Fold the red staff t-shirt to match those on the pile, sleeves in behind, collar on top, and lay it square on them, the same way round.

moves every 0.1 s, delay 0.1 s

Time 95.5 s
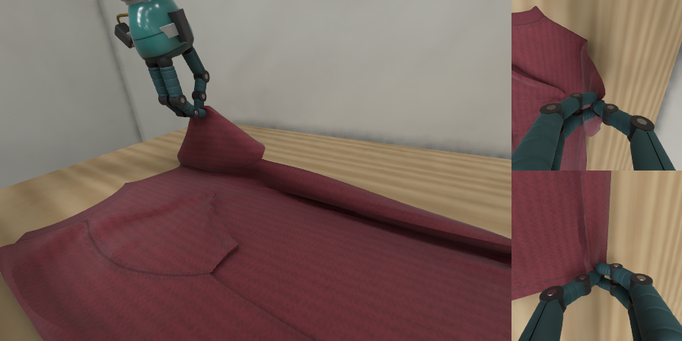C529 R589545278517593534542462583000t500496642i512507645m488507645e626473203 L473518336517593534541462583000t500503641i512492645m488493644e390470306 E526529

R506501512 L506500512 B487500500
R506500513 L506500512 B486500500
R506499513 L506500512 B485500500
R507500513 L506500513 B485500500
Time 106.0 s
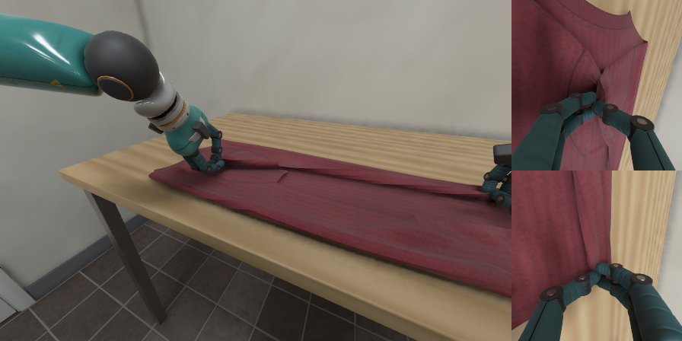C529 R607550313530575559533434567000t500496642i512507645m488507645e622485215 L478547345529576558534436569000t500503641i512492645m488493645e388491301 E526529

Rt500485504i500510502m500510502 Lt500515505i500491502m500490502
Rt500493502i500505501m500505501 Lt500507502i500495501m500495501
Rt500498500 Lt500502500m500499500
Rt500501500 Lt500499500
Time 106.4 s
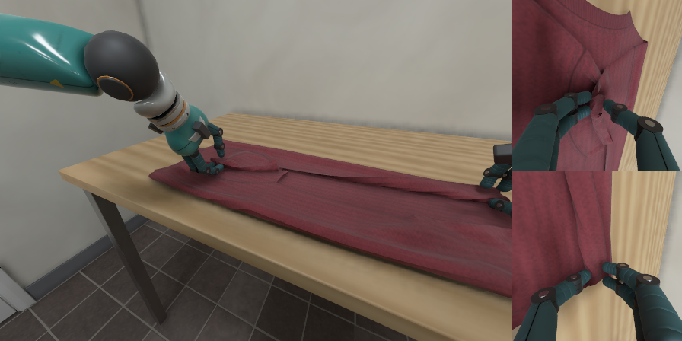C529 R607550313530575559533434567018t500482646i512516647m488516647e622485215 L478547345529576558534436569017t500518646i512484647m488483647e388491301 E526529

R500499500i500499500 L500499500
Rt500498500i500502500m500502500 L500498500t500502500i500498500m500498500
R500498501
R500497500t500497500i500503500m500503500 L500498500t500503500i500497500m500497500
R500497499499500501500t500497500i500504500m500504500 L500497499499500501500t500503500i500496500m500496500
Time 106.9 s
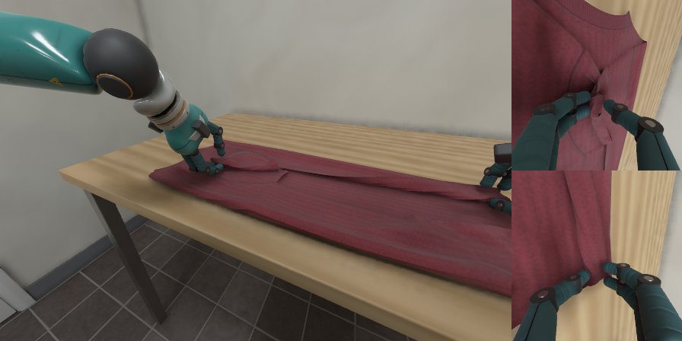C529 R607549313530575559533434567019t500481646i512517647m488517647e622484215 L478547345529576558534436569019t500519646i512483647m488483647e388491301 E526529

R499497498498500501500 L500496497498500501500
R498495496497500501500 L499495496497500502500t500502500
R497494494496500502500 L498494495496501502500
R498493494494501503500 L498492495494501503500
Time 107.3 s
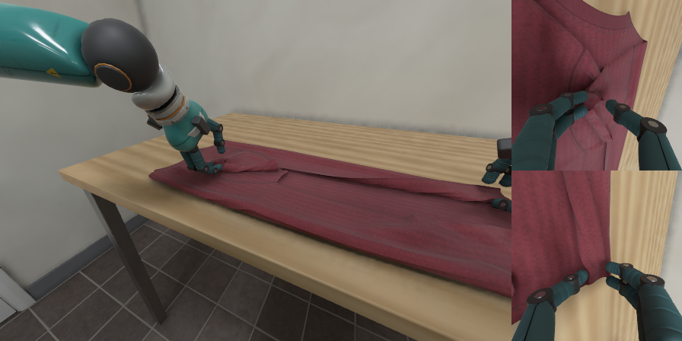C529 R606548312529577557534436569026t500478646i512521647m488521647e622483214 L477545344527578556535438570025t500522646i512479647m488479647e388490302 E526529

R499491496492501504500 L499491496493500504500
R500488499491500504500 L500490499492500504500
R501488500491500504500 L501489501491500504500
R500487501491500504500 L502488503490500504500
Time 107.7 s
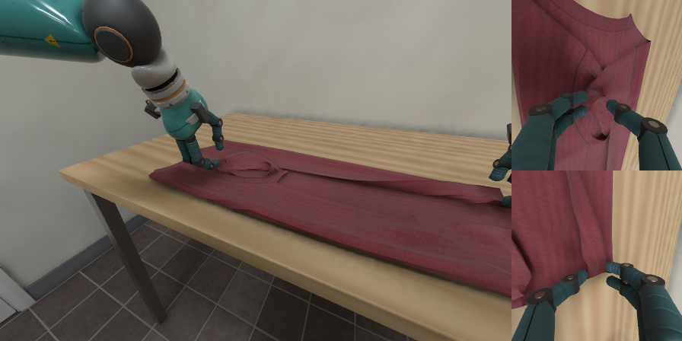C529 R605544310524584549537445575026t500478646i512521647m488521647e622478216 L477542342523585548538447576026t500522646i512479647m488479647e389486304 E526529

R501487502491500505500 L502488503490500504500
R501487502490500505500 L502489503491500505500
R501488501490500504500 L502490504491500505500
R501489502490500504500 L503490505491500504500
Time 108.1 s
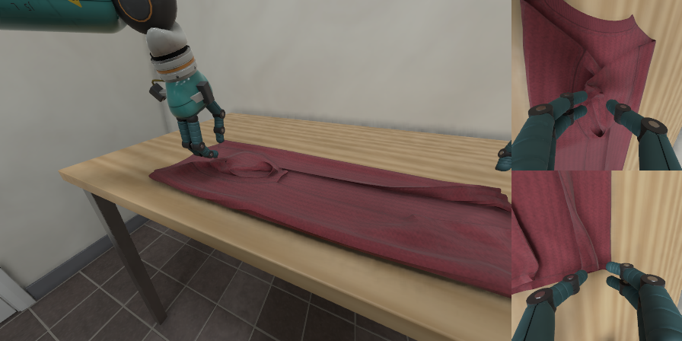C529 R605538310517592535541461582026t500478646i512521647m488521647e621473221 L477536343516593534541462583026t500522646i512479647m488479647e395482309 E526529

R502491503491500504500 L503491505491500504500
R503493504491500504500 L504492506491500504500
R503493505491500504500 L504493508491500505500
R504494507490500504500e489494519 L506494511491501505500
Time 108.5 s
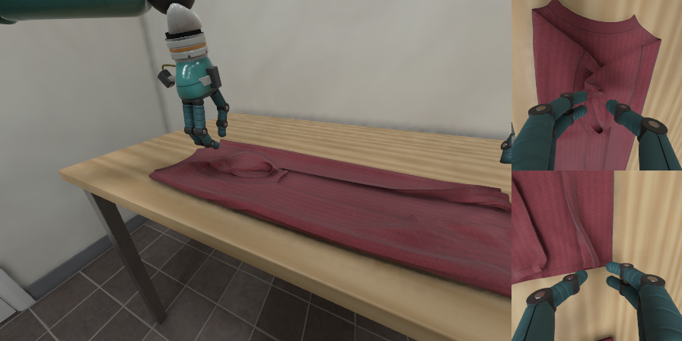C529 R605535311511596524543474586026t500478646i512521647m488521647e619472225 L478533345511597523543474587026t500522646i512479647m488479647e400482311 E526529

R504494509491500504500 L509495515491501504500
R505495510491501504500 L511495518491500504500
R505498510491501503500 L511497518492500504500
R505497509493500503500 L511497517494500503500
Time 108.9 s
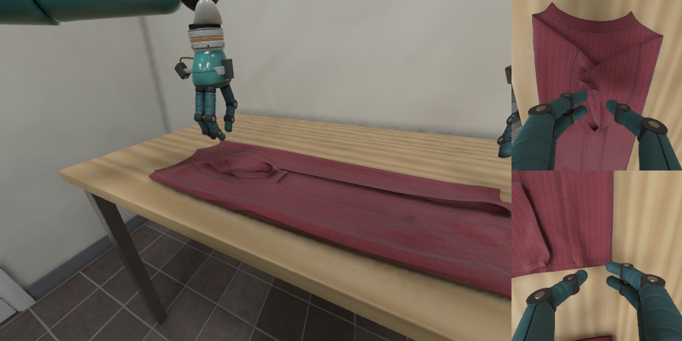C529 R607533313505599510544489589026t500478646i512521647m488521647e614471234 L482531351505599509545490589026t500522646i512479647m488479647e411482316 E526529

R504498507495500502500 L509498514495500503500
R503499505496500501500 L506498510496500502500
R502499504497500501500 L505499507497500501500
L502500504499500501500
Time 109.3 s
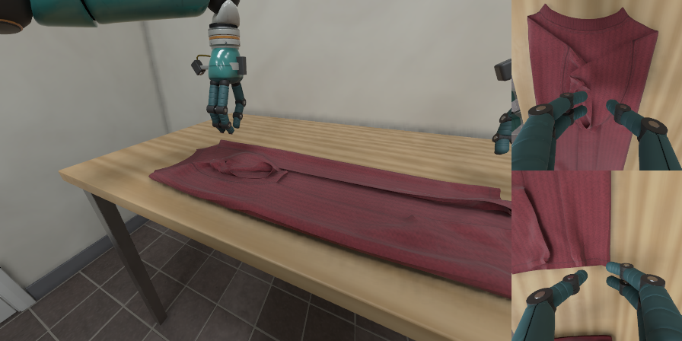C529 R608532316501600501545498590026t500478646i512521647m488521647e608471241 L485529357501600501545499589026t500522646i512479647m488479647e421482320 E526529

hold
L500500500
hold
Lt500498500i500502500m500502500
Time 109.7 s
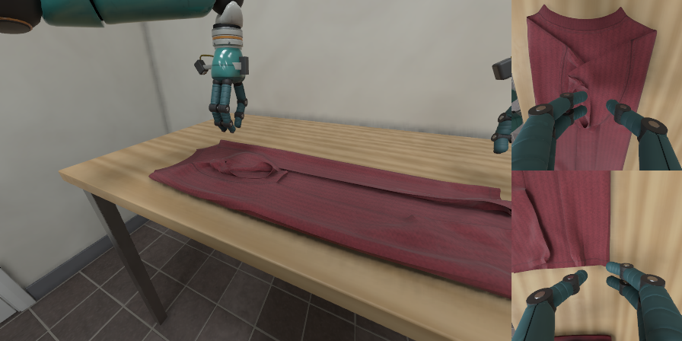C529 R608532317500600500545500589026t500478646i512521647m488521647e607471242 L486529358500600500545500589026t500522646i512479647m488479647e423482320 E526529

L502502501t500496499i500503499m500503499
L505505501499500500500t500497500i500503500m500502500
L508508501498500501500t500495498i500504499m500503499
L510511501497500501500t500489496i500508498m500508498
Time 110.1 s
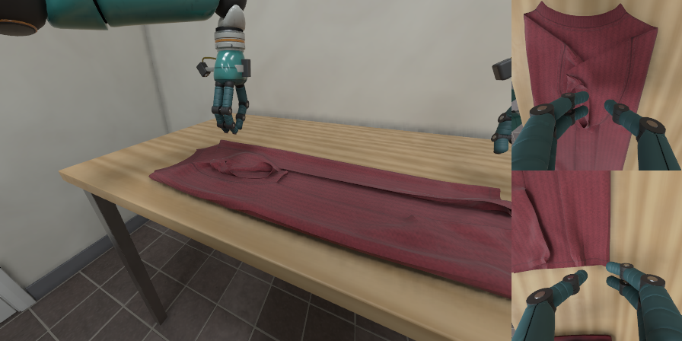C529 R608532317500600500545500589026t500478646i512521647m488521647e607471242 L487531358499600499545501589021t500519645i512481646m488481646e424482320 E526529

L512514501497500501500t500499500i500501500m500501500
L511516502497499502500t500492497i500506498m500506498
L509517502497500502500t500504502i500499501m500499501
L508518501497500501500t500497500i500503500m500503500
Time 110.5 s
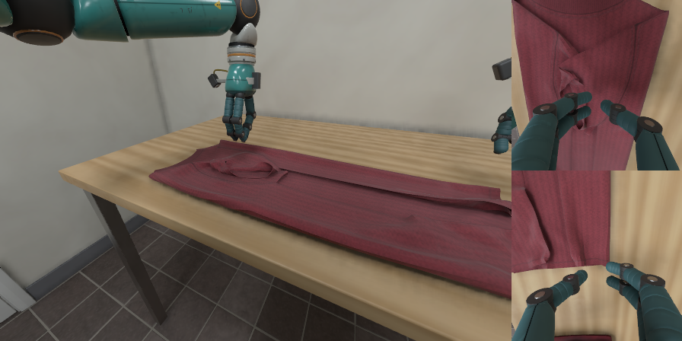C529 R608532317500600500545500589026t500478646i512521647m488521647e607471242 L492537359497600494544506590010t500513643i512486645m488485645e431485321 E526529

L506518500497500501500t500504503i500498502m500499502
L503518500497500502500t500498500i500502500m500501500
L501517500498500501500t500503501i500498501m500499501
L500516500
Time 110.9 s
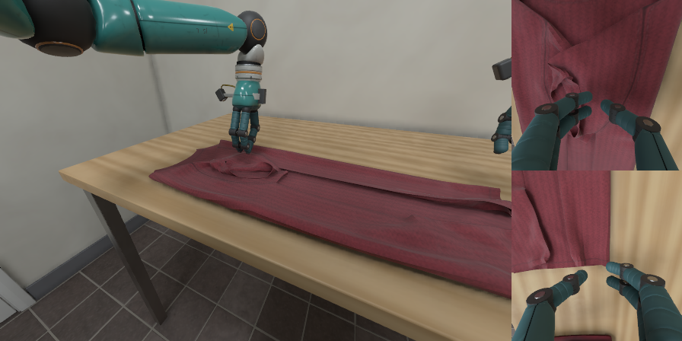C529 R608532317500600500545500589026t500478646i512521647m488521647e607471242 L494544359495599490544511589011t500514645i512486646m488486646e437488321 E526529

L500513500
L500508500
L500504500
hold
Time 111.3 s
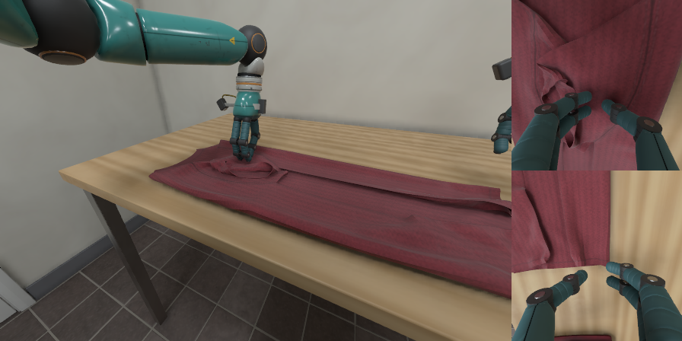C529 R608532317500600500545500589026t500478646i512521647m488521647e607471242 L494549359495599490544512589014t500516645i512485647m488485647e438490320 E526529

hold
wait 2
L500502500
L500503499
L500503499
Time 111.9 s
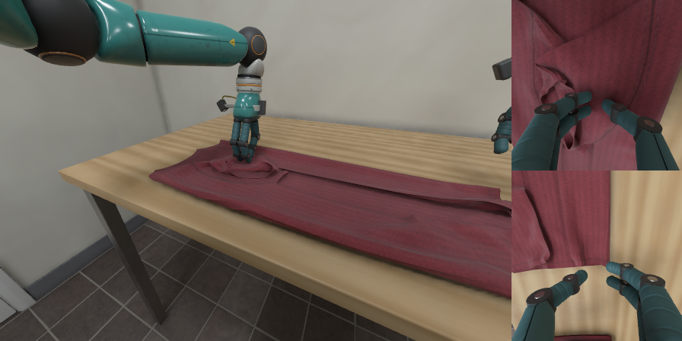C529 R608532317500600500545500589026t500478646i512521647m488521647e607471242 L494550359495599490544511589014t500516645i512485647m488485647e437491320 E526529

L500503500
L499503500
L499503499
L500503499t500501501
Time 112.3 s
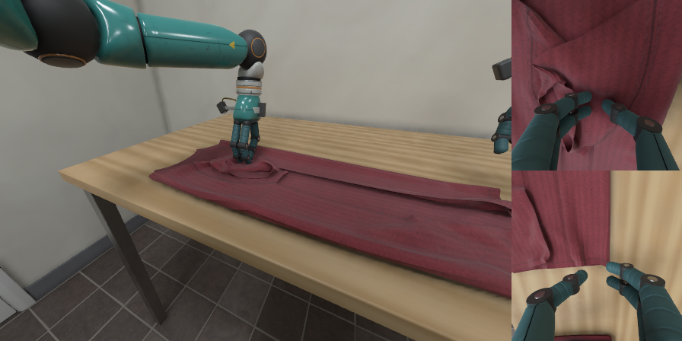C529 R608532317500600500545500589026t500478646i512521647m488521647e607471242 L494551359495599490544511589014t500516645i512485647m488485647e437491320 E526529

L500503500
hold
hold
Lt500502501
hold
hold
Lt500503501
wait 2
L499503498t500506501i500498500m500497500
L498502497500500500500t500508501i500496500m500496500
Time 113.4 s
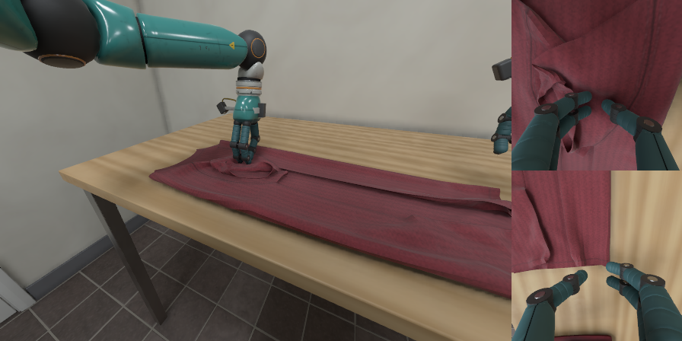C529 R608532317500600500545500589026t500478646i512521647m488521647e607471242 L494551359495599490544511589014t500516645i512485647m488485647e437491320 E526529

L498502497501500500500t500509501i500495500m500495500
L498503497t500508501
L498502497501500499500t500510501i500495500m500495500
L499502497501500499500t500510501i500496500
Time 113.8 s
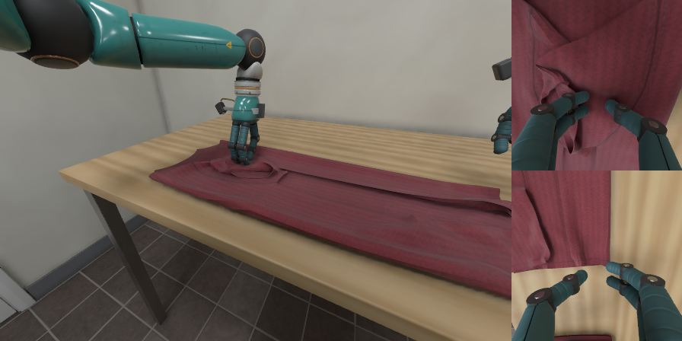C528 R608532317500600500545500589026t500478646i512521647m488521647e607471242 L493551358496600492544509589023t500521645i512481647m488481647e435492320 E526529

L499502498t500511501i500495500m500495500
L498502498501499500500t500511501i500495500m500495500
L498502498t500512500i500495500m500495500
L498502498t500512500i500495500m500495500
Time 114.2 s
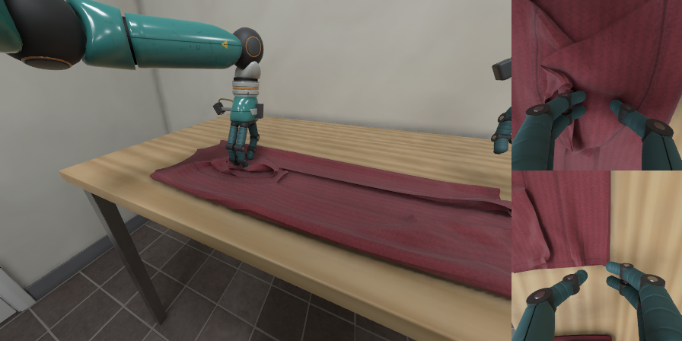C529 R608532317500600500545500589026t500478646i512521647m488521647e607471242 L493551357497600494544507590036t500529645i512476647m488476647e433492320 E526529

L499502498500500500500t500511500i500495500m500495500
L499502498t500511500i500494500m500494500
L499502498t500509501
L499502498500500500500t500509501i500494500m500494500
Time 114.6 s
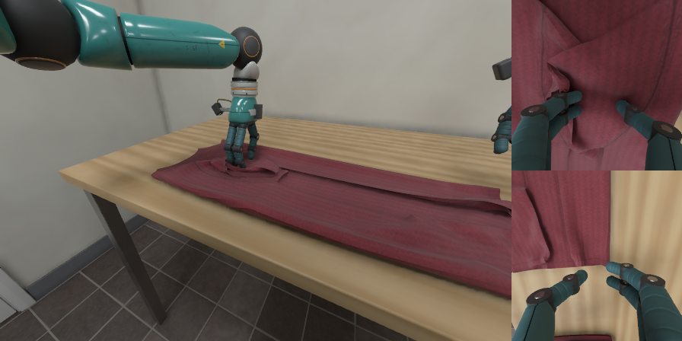C529 R608532317500600500545500589026t500478646i512521647m488521647e607471242 L492551356497600494544507590050t500537645i512470647m488470647e431492319 E526529

L499502498501500499500m500496500
L498502498t500508500i500494500m500495500
L498502498t500507500i500496500m500496500
L499501497t500508500i500495500m500494500
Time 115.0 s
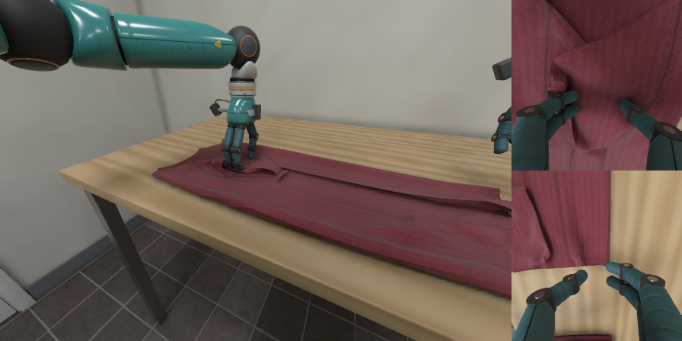C529 R608532317500600500545500589026t500478646i512521647m488521647e607471242 L492551354498600496544505590060t500542645i512465646m488465646e429492319 E526529

L499501498i500496500
L498501498t500507500i500494500m500494500
L498501498500500500500m500496500
L499501498t500506500i500494500m500495500
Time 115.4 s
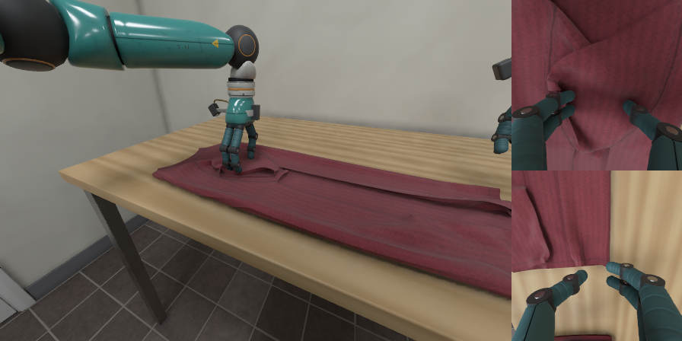C529 R608532317500600500545500589026t500478646i512521647m488521647e607471242 L491551353498600495544505590070t500547645i512460646m488460646e428492319 E526529

L499501498i500496500
L498501498t500506500i500495500m500495500
L498501498500500500500
L499501498t500506500i500495500m500494500
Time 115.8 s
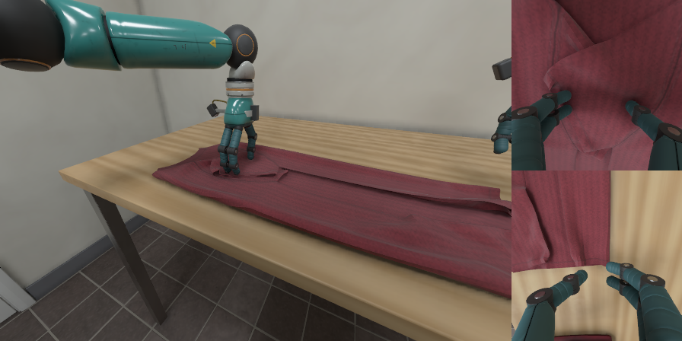C529 R608532317500600500545500589026t500478646i512521647m488521647e607471242 L491551352498600496544505589079t500551645i512455646m488455646e427492319 E526529

L499501498t500505501m500496500
L498501498t500505501i500495500m500495500
L498501497500500500500t500505500i500496500m500496500
L499501497i500496500m500496500
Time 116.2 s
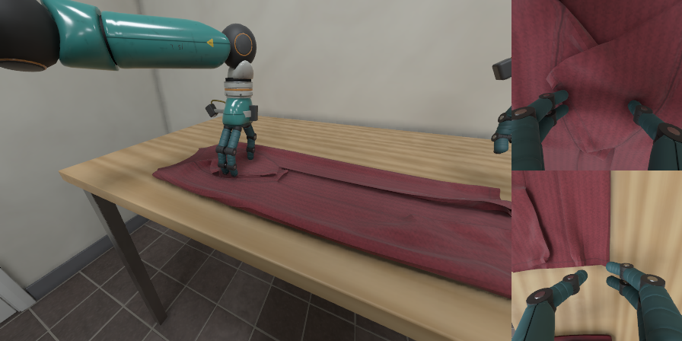C529 R608532317500600500545500589026t500478646i512521647m488521647e607471242 L490551351498600496545504589089t500556646i512450647m488450647e425492318 E526529

L499501498t500505500i500496500m500496500
L498501498t500504500i500496500m500496500
L498501498t500505500i500495500m500495500
L499501498
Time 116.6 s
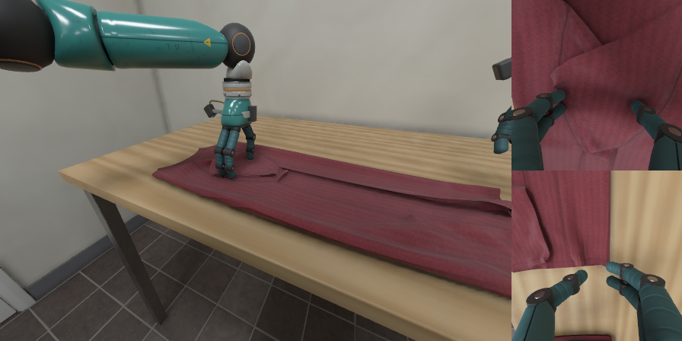C529 R608532317500600500545500589026t500478646i512521647m488521647e607471242 L490551350498600497545504589096t500560646i512446647m488446647e424492318 E526529

L499501498500499500500t500505499i500495500m500495500
L498501497
L498501497500500500500t500506499i500495500m500495500
L499501498t500504499
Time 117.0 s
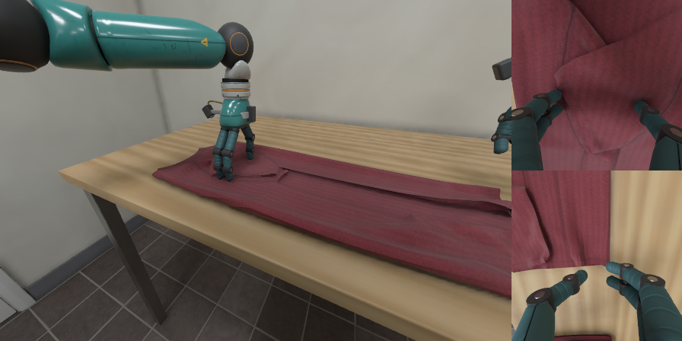C529 R608532317500600500545500589026t500478646i512521647m488521647e607471242 L489551349499600497544503590106t500564645i512442647m488441647e423493318 E526529

L499501498t500505499i500495500m500495500
L498500498m500497500
L498500497t500507500i500495500m500495500
Lt500505500m500497500
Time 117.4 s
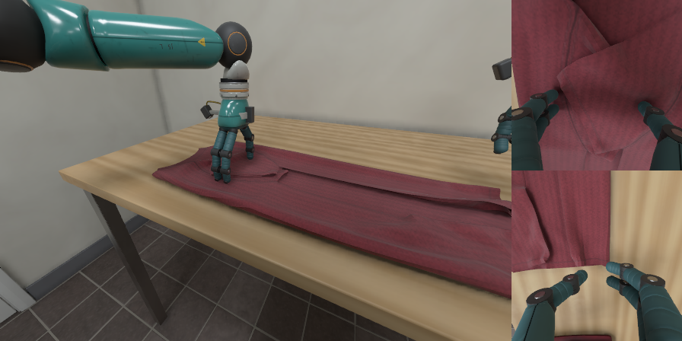C529 R608532317500600500545500589026t500478646i512521647m488521647e607471242 L488551348499600497544503590115t500569644i512437647m488436647e422493318 E526529

L499500498t500505500i500495500m500495500
L499500497t500502500
L499501497i500495500m500495500
L499501498t500500501
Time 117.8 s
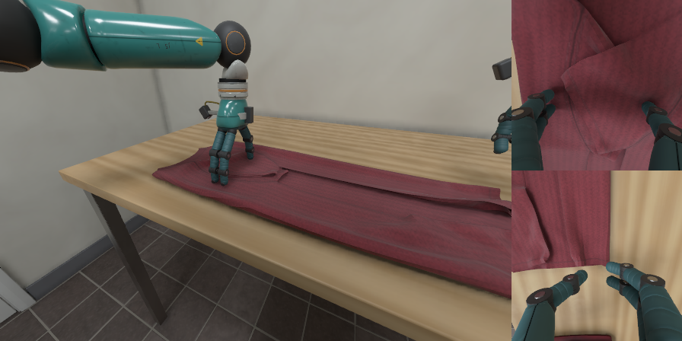C529 R608532317500600500545500589026t500478646i512521647m488521647e607471242 L488551347499600497544503590126t500574644i512431647m488431647e421493317 E526529

L499500498500500500500t500499502i500496500m500496500
L499500497t500497503i500497500
Lt500495503
hold
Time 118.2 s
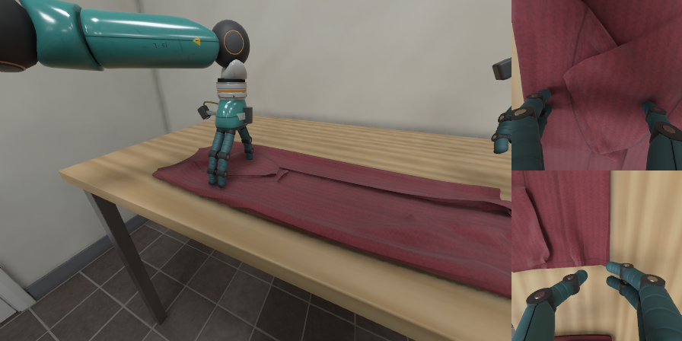C529 R608532317500600500545500589026t500478646i512521647m488521647e607471242 L488551346499600497544503590126t500575645i512426647m488426647e420493317 E526529

Lt500495502
hold
L499501500t500497501
hold
Rt500496500i500504500m500503500 L500500500t500498501
R498500500500499500500m500504500 L500496500500500500500
R495499500500497500500 L500491500t500499500
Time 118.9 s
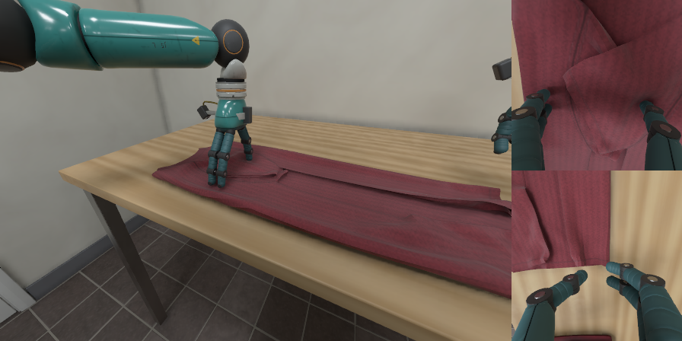C529 R608532317500600500545500589027t500478646i512522647m488522647e607471242 L487551346499600498544503590126t500573647i512426647m488426647e420492317 E526529

R492499499500496500500 L500483501501500500500
R489498498500495500500 L501479502t500503499
R485498497500494500500 L501481502501503499500
R483498496500492500500 L501485502501506499500t500502499i500501500m500501500
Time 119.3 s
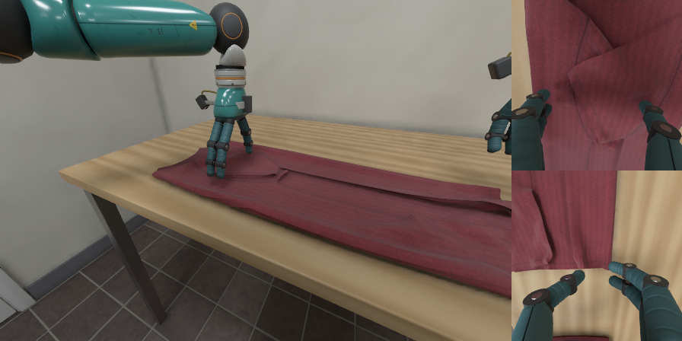C529 R604531316500600500539500592034t500474646i512525647m488525647e608471242 L488544346499600499545501589126t500573646i512426647m488426647e419489318 E526529

R480498496500491500500 L501487502501510500500t500496501i500504501m500504501
R478497496500490500500 L502489502500513500500t500498499i500504500m500503500
R475496495499488500500 L502490503500515500500t500495502i500505502m500504502
R473496495499487500500 L502489503500516499500t500485503i500512503m500512503
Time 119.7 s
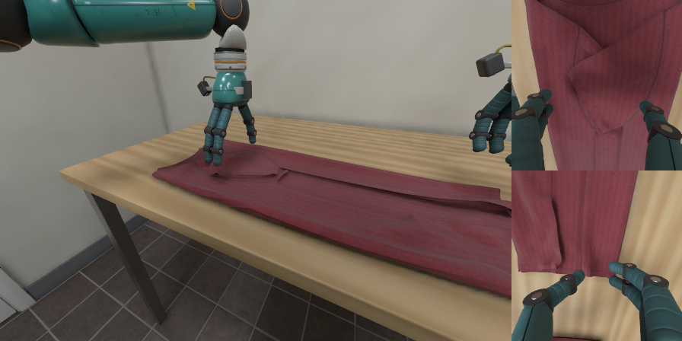C529 R597530315500600501527499596034t500474646i512525647m488525647e608470241 L488539347499600500556500583125t500571647i512429647m488429647e420487318 E526529

R471496495500487501500 L503489503500517500500t500497500i500502500m500502500
R471496495500487501500e498495502 L503490504500517500500t500494501i500505501m500505501
R472496495500487500500 L503491504500517500500t500506497i500496498m500496498
R472496495500487500500 L503492503500517499500t500501498i500500498m500500498
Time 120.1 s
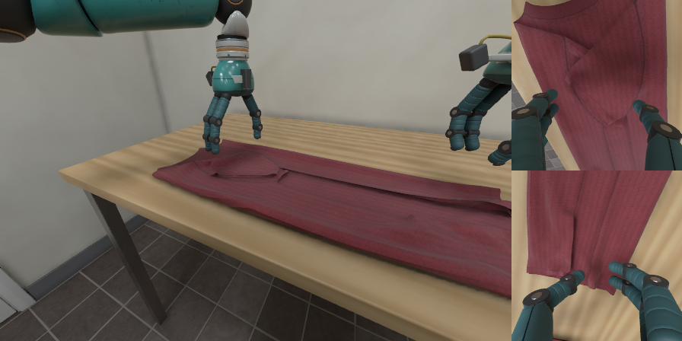C529 R583528313500600500506500600034t500474646i512525647m488525647e607468242 L489534348499600500577501564112t500564648i512435649m488435649e421483319 E526529

R472497494500487500500 L503493503500517499500
R472496495500487501500 L503492504500517500500t500497499i500502499m500501499
R472496495499488501500 L504493504500517500500t500496499i500503499m500503499
R472496495499488500500 L504494504500517500500i500504500m500504500
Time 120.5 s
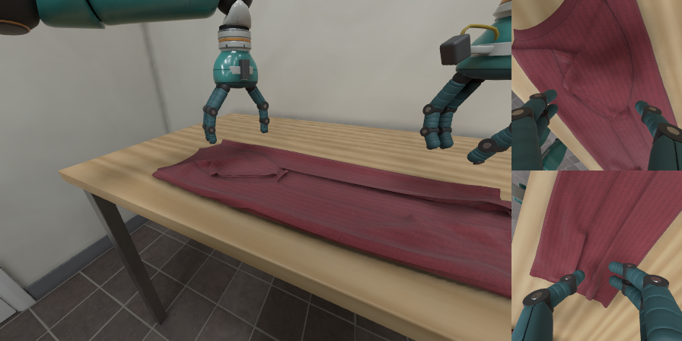C529 R573527311500600501489499599034t500474646i512525647m488525647e606468244 L490531350500600500589500546112t500565646i512435647m488435647e423482320 E526529

R471496495500487500500 L504494505500517500500t500497500i500504500m500504500
R472496495500487500500 L504495505500517499500t500498500i500505500m500505500
R472496494500487500500 L504496505500517499500t500498500i500505500
R472496494500487500500 L504496505500517500500t500498500i500505500m500505500
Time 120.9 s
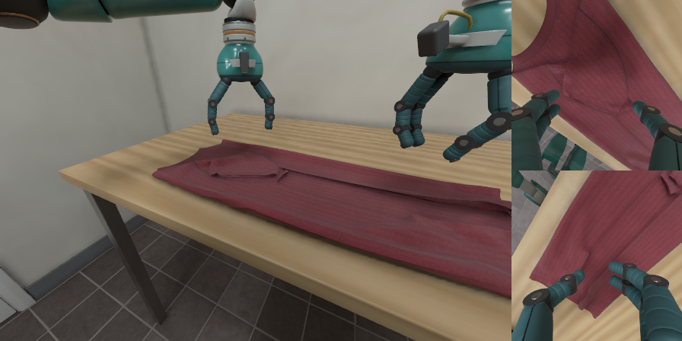C529 R561525309500600500470500595034t500474646i512525647m488525647e602468247 L492528352500600499598501521104t500561646i512440647m488439647e425480321 E526529

R472496495500487500500 L505496505500517500500t500497500i500505500m500505500
R472496495500487500500e489495510 L505498505500517500500t500493500i500505500m500505500
R472496495500487500500 L505498505501517499500t500497500i500505500m500505500
R472497495499488500500 L505498505501517499500t500494500i500505500m500505500
